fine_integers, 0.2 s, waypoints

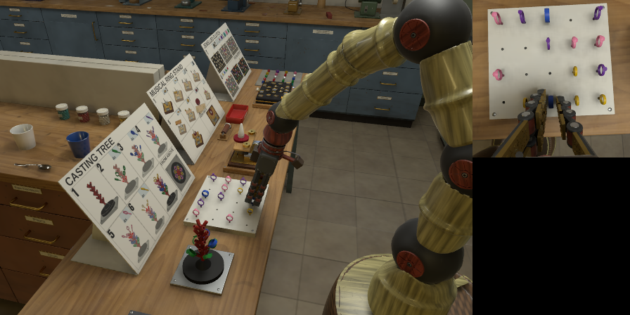R 426 -260 894, 24 0 -97, -1 -100 0, 16. Base. Camera 281 589 1594, 19 -81 -55, -97 -23 0
42649,-25972,89398,-31179,91,-3782,1624,0,0,0

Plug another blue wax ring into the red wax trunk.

42653,-25907,89450,-31177,100,-3796,26,59,27,9
